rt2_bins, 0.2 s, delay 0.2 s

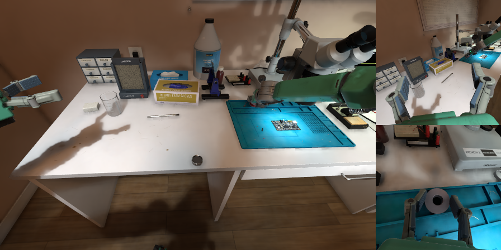R 805 -274 29, 73 -13 -67, -18 -98 0, 51. L 427 375 294, 84 -53 -7, -53 -85 6, 116. Base. Camera 125 10 489, 71 7 -70, 9 -100 0

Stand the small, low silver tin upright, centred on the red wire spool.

0 128 128 128 128 128 128 108 128 128 128 128 128 128 0 128 128 128
